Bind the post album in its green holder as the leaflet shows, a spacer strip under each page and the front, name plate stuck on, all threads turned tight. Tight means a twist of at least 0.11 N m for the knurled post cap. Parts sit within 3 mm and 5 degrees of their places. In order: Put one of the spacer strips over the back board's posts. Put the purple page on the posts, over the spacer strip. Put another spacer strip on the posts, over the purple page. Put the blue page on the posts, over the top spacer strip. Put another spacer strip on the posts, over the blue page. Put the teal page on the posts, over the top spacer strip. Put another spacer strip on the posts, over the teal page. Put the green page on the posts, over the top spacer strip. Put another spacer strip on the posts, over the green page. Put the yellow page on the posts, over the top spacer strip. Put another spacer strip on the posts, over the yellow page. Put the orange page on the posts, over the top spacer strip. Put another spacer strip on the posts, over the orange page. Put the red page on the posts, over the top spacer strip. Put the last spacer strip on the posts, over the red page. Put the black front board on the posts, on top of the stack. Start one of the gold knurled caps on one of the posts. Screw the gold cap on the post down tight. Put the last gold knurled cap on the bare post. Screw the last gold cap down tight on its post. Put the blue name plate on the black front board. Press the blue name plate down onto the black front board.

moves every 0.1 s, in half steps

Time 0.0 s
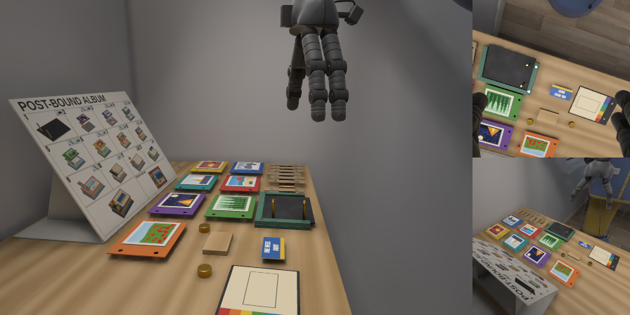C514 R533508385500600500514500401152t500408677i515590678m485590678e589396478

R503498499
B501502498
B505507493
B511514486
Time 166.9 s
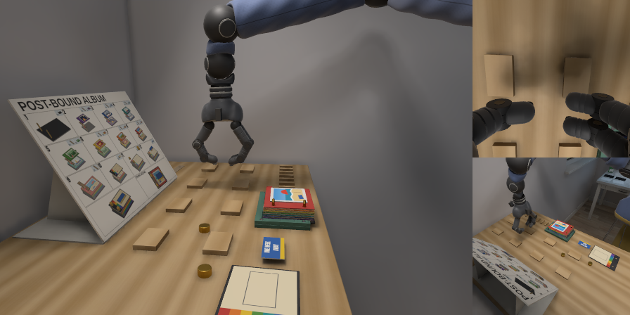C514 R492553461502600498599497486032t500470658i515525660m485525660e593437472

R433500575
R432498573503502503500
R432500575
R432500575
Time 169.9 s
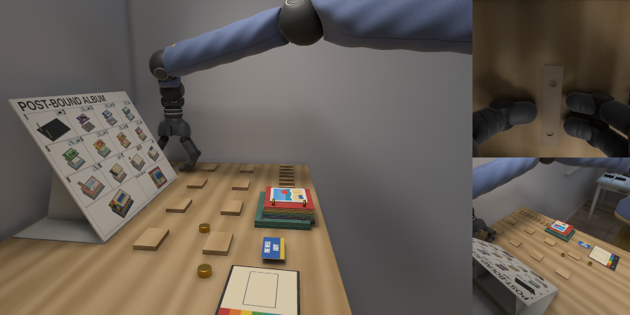C514 R449571509499600500598501482029t500473658i515525660m485525660e544462451

Rt500504500
Rt500504500i500495500m500495500
Ri500495500m500495500
Rt500503500
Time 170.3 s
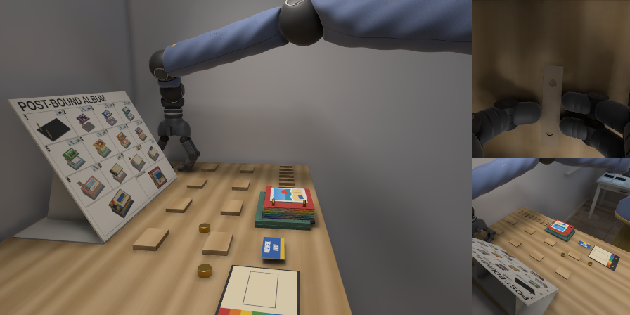C514 R449571509499600500598501482019t500478658i515519659m485520659e543462451

Ri500496501m500496501
Rt500503501i500496501m500496501
Rt500503501i500496501m500496501
Rt500500499i500500499m500500499
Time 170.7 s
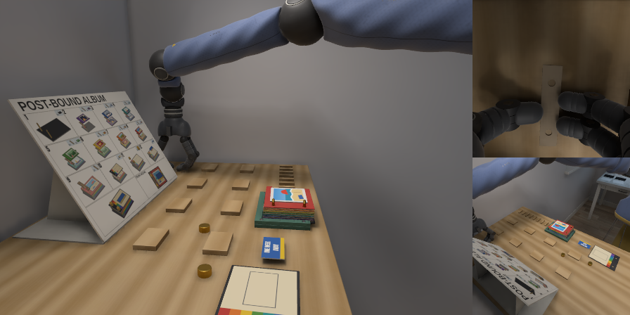C514 R449571509500600500598501482014t500480659i515517660m485517660e543462451

Rt500502498i500499498m500499498
hold
R504502495i500497500m500497500
R504490495
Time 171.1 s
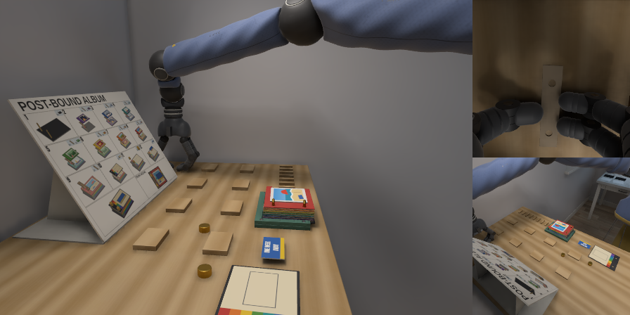C514 R449571509500600500598500482015t500479658i515517659m485517659e544462451

R504476495
R502458496t500503499
R502440495t500504499
R508426486
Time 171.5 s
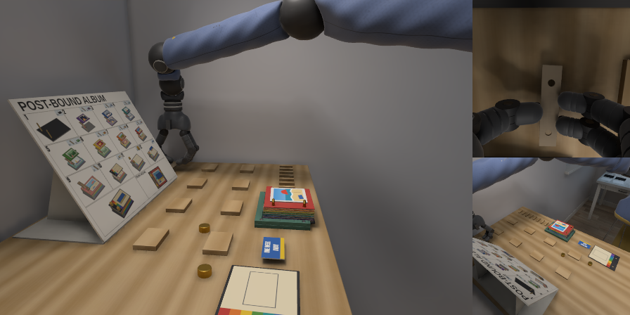C514 R449564509499600500598501482014t500479658i515516660m485516660e544457450

R520424476501504498500
R537438455499514497500i500497498
R554458432498524499500
R566476420498532499500
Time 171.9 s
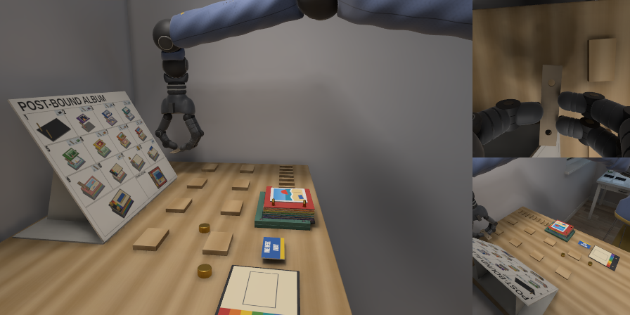C514 R456551500500600501596500473014t500479659i515516660m485516660e558445457

R571488415498536499500e584482548
R566498416498538499500e574490540
R564500417498538499500e567502537
R559500421498538499500e556510532
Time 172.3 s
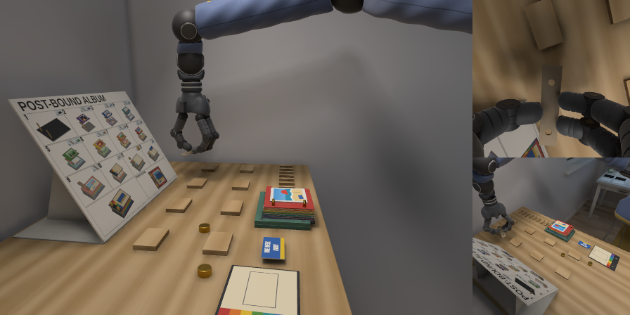C514 R470550483499600501585501448014t500479659i515516660m485516660e577441467

R558498425496538498500e549500522
R559498428496540498500e543484512
R556498429498540499500e541488512
R556498429498538499500
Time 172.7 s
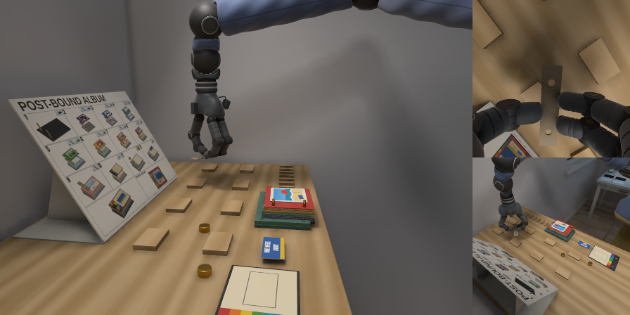C514 R482550468499600501567502426014t500479659i515516660m485516660e589438471

R555500430497538497500
R554500432497538497500e532504512
R553498430498538499500e531482503
R557498427498540499500e531484503
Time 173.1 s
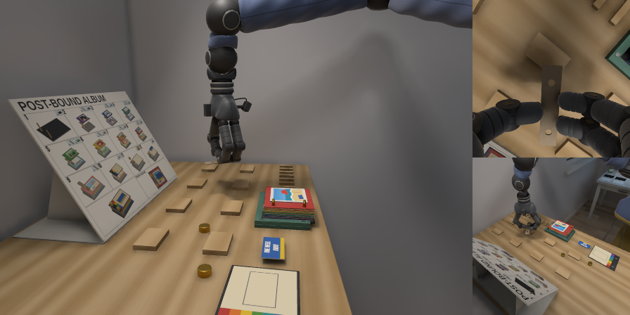C514 R493550454499600501544501410014t500479659i515516660m485516660e598437473

R558496425498540499500e531502509
R559500426498538499500e530510511
R561500422498538499500e528510510
R565498418497538497500e526508510
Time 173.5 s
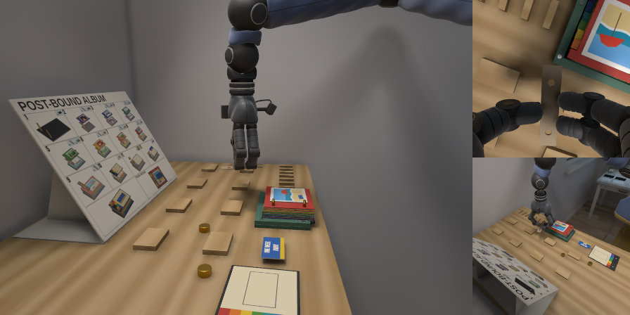C514 R506550438499600501516501401014t500479659i515516660m485516660e605436475

R567498414497536497500e523506508
R567498414498532499500e519508506
R565502418498528499500e515506505
R557508427499518497500
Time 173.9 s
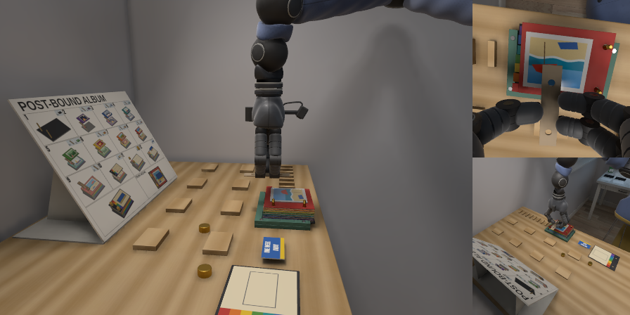C514 R520550421499600501492501400014t500479659i515516660m485516660e609436476

R547514438499508497500
R535520452
R526522466
R515514481
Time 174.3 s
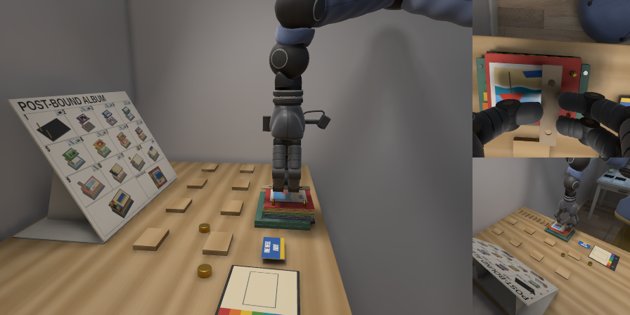C514 R528555411500600501488501401014t500479659i515516660m485516660e607438476

hold
R502498496498500499500
hold
R500498496
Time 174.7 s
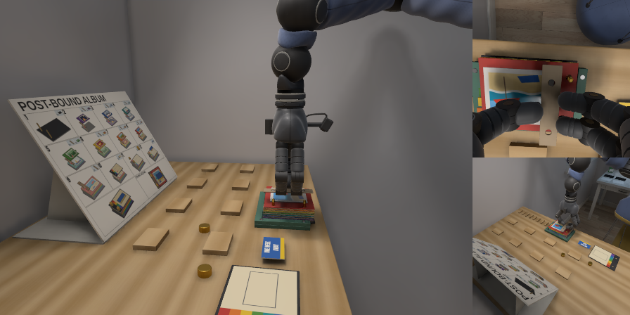C514 R529555410500600500488500401014t500479659i515516660m485516660e607439477

R498500484
R500502471
R499502469
R499500473
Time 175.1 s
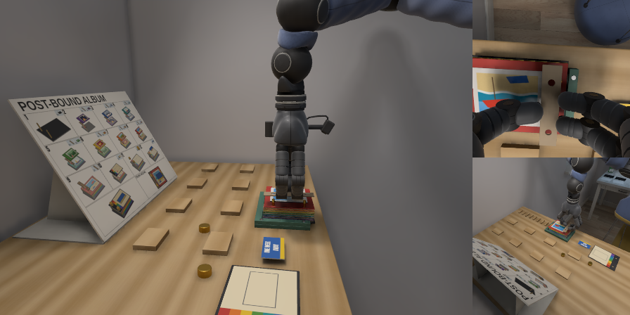C514 R529556406500600500488500401014t500479659i515516660m485516660e604438476

R501500483499500502500e498502499
R501504492e505504502
R501504498
R501506498
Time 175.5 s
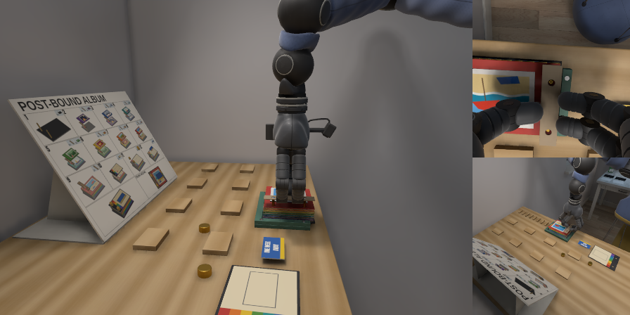C514 R529557404500600500488500401014t500479659i515516660m485516660e603438475

R501506498
R501506498i500497499m500497498
R501506498
R502506496
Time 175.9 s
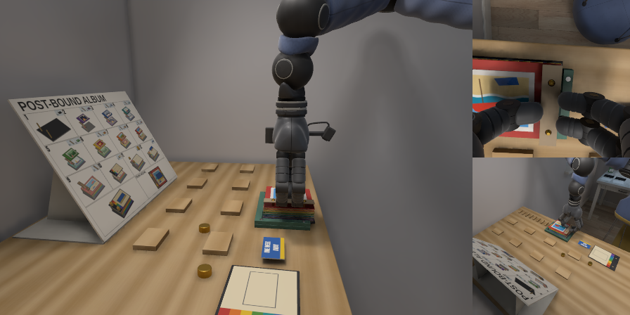C514 R529559404500600500488500401014t500479659i515516660m485516660e602440476

R502504496
hold
hold
hold
R499502497
